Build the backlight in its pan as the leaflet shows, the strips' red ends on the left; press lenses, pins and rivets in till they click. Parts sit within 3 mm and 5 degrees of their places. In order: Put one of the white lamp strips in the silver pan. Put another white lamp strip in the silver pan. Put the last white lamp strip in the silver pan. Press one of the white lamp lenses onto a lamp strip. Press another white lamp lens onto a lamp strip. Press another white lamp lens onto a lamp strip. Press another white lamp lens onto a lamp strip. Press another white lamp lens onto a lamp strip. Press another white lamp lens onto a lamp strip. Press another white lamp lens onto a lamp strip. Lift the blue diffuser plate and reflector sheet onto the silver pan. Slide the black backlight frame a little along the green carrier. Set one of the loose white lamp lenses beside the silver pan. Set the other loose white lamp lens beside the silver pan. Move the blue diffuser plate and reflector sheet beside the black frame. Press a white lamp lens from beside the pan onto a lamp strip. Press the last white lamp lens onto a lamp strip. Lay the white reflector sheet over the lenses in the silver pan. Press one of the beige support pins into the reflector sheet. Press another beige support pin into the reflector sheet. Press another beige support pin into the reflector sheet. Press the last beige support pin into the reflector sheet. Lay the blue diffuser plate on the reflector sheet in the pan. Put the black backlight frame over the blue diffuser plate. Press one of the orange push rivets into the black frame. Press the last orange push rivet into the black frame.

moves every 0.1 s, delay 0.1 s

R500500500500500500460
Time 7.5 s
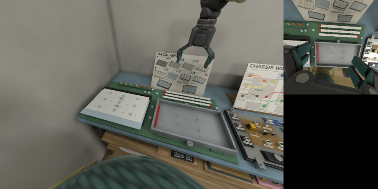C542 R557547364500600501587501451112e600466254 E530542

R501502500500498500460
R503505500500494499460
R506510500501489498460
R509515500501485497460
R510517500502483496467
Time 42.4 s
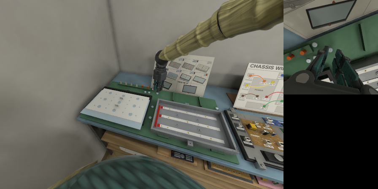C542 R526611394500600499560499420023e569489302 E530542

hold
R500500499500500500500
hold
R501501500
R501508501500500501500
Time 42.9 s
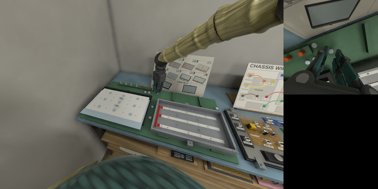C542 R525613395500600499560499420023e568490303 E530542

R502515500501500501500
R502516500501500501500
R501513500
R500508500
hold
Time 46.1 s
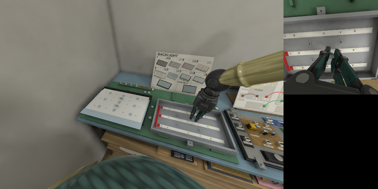C542 R570607327499600501581502442014e610469246 E530542

R528502457499494499500e521502455
R526505461499495499500e519503460
R517515475499497500500
R507523489
R501520499
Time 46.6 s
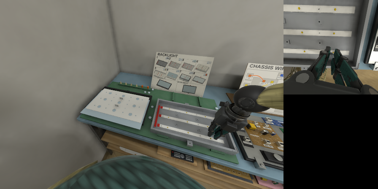C542 R584610307499600502586502449013e621471226 E530542

R500511500500500499500
R500503499
hold
hold
hold
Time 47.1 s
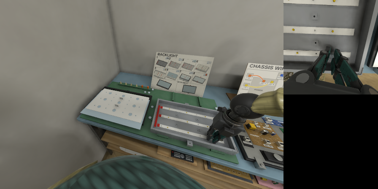C542 R584616306499600501586501449013e620471231 E530542

hold
R501501499
R502502498
R502502498
R501502499
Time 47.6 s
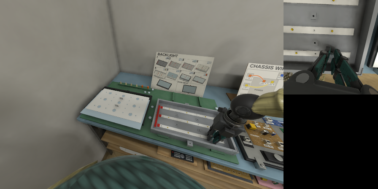C542 R585617305499600501586501449013e620471231 E530542

R500503500
R500505501
R500506500
R500509500e501503508
Re501503508
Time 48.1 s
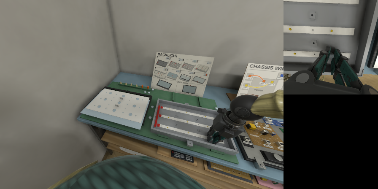C542 R585618305500600501586501449013e620471232 E530542

hold
hold
hold
R500504500
R500500500500500500510
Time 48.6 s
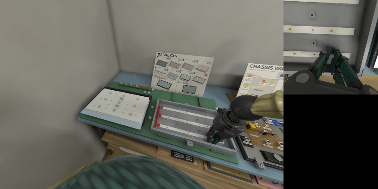C542 R585618305500600501586501449013e621471232 E530542

R500500500500500500509
hold
hold
R499498500
R499490500
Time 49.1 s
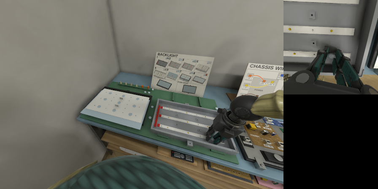C542 R585618305500600501586501449023e620471232 E530542

R501480502e504499482
R507474510e508503480
R515474520499499500500e510506487
R523484532499498500500e513510503
R529495540500497500500e515514517
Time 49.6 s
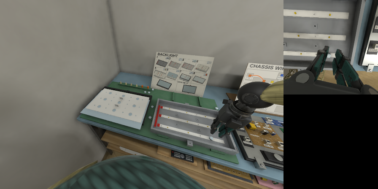C542 R590606311500600501587501450023e623472225 E530542

R532501543500497500500e514516524
R532501543500497500500e513516525
R532500542500497499500e512517525
R532501542500497499500e510517525
R532501543500497499500e509517526
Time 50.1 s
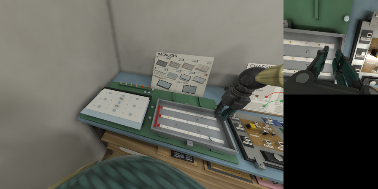C542 R607606334499600500589500455023e631481236 E530542

R531501543501497499500e508518527
R530504541501497500500e507518527
R527508537501497500500e506519527
R518514525e505516521
R509518512e503511514
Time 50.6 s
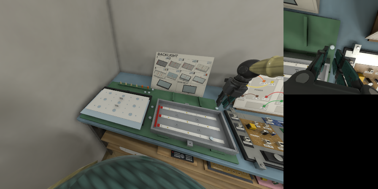C542 R623609356499600499592501460023e636491250 E530542

R502512503e501505507
hold
hold
hold
R499508499
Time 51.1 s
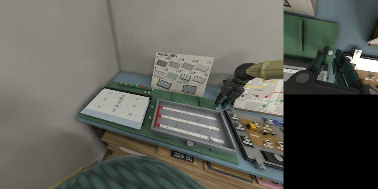C542 R624613357500600500592500460023e637494254 E530542

R498516498
R499518499
R499515500
R499508500
hold
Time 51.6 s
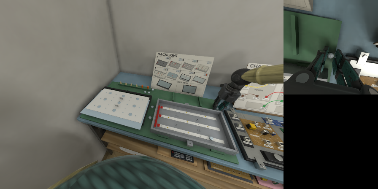C542 R624620357500600500592500460023e637496257 E530542

hold
R500500500500500500485
hold
hold
hold
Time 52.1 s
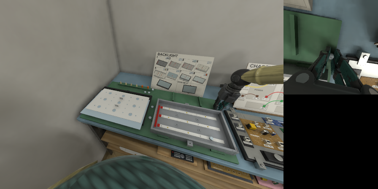C542 R624621357500600500592500460013e637496257 E530542

hold
hold
R500490499e503500494
R499480498499500501500e502496489
R495469495e497488485
R489465490e494482480
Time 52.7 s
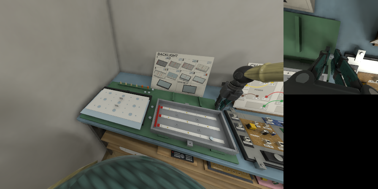C542 R624615356499600500592501460013e637495255 E530542

R478475478e493481478
R469491468500500500500e492482478
R465500464e491483480
R464500464e491484481
R464499464e490484482
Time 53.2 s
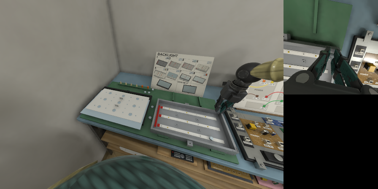C542 R609606341499600500592501460013e633485243 E530542

R464500464500499500500e490485483
R465503465e489486486
R468506468e489488491
R479516479e493496502
R491523492e498503513
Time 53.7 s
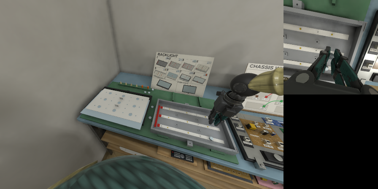C542 R591608323500600501592501461013e627476235 E530542

R498520499e501505514
R500511500e501503508
Re500501503
hold
hold
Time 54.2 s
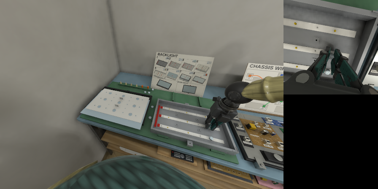C542 R590616322499600501592501461013e626477240 E530542

hold
R500503500
R500506501500501499500
R500507501
R499505500
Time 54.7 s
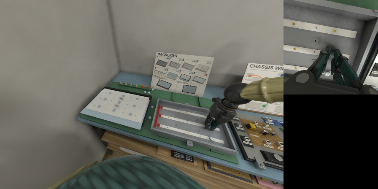C542 R590617322500600500592500460013e625477241 E530542

R499506500
R500507500
R500507500
hold
hold
R500504500e504504500
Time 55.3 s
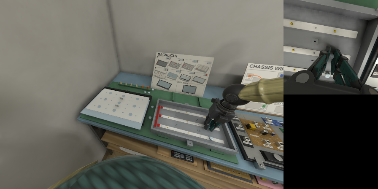C542 R590619322500600501592500460013e625477243 E530542

R499501500500500500510e504503498
R499500500500500500509e501501499
Re500500501
hold
R500499500
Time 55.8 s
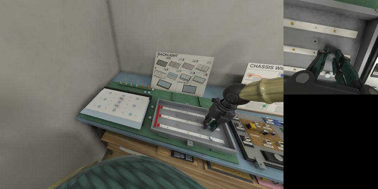C542 R590618322500600501592500460022e625478242 E530542

R500490500
R498480502
R491474511500505500500
R483475523500510500500
R474486534499514500500e475491529
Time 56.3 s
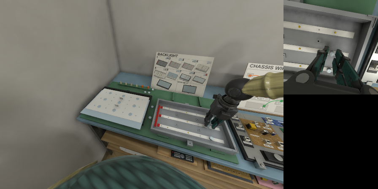C542 R588611324500600501591500458023e623475239 E530542

R468497540500517500500e469494542
R467502542500519500500e465496546
R466502542500519501500
R465501543500519501500
R466502543501519500500e462502540
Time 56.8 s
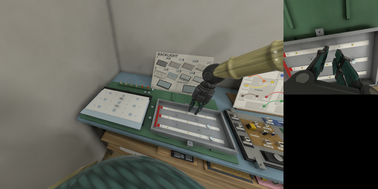C542 R572607345500600500573500431023e606472260 E530542

R466501543501519500500e463504537
R466501542501519500500e463506535
R467502542501519500500
R467502543501519500500
R466502543500519501500
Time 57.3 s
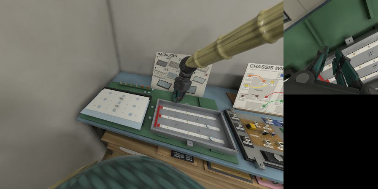C542 R553608368500600500544500410023e584474280 E530542

R466501543500519501500e465515530
R466501543501519500500e464516528
R466502542501519500500e463518528
R466502542501518500500e463519527
R468502540501517500500e473522525
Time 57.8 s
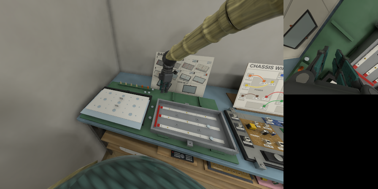C542 R534609391499600499508499400023e563483297 E530542

R474501532501514500500e488522521
R483501522501510500500e499517515
R493500512501505500500e503509508
hold
hold
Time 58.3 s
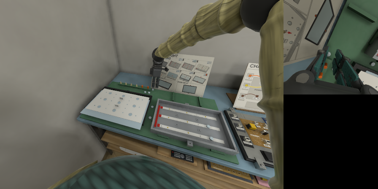C542 R522609406499600499486499401023e556493307 E530542

R500500499
R500501500
R500506501500501500500e509506503
R501512502e516511507
R502518502e511512508
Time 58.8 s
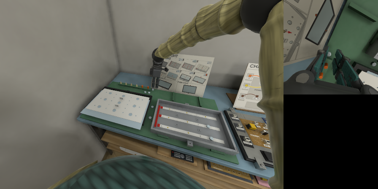C542 R522610407499600500485499401023e558494308 E530542

R500521501501500501500
R499518500
R500512500500500500500
R500506499
R500502499
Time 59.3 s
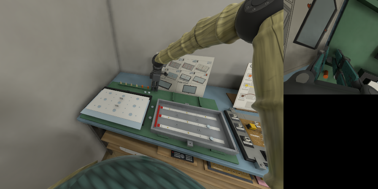C542 R522620407498600500485500401023e560499312 E530542

hold
R500500500500500500485
hold
R500500500
hold
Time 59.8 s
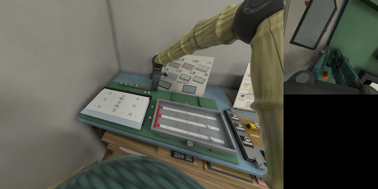C542 R522620407498600500485500401017e560499312 E530542

hold
hold
R500489500
R501477500
R507467494
R515465486e513477479
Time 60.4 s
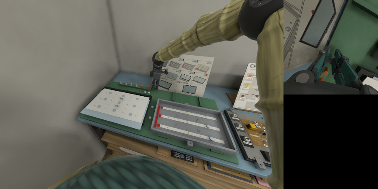C542 R523614407499600500485500401017e560497310 E530542

R526477475e522477476
R536492467e527479475
R540500464e529480474
R541500463499500499500e529482473
R541500463e528483472
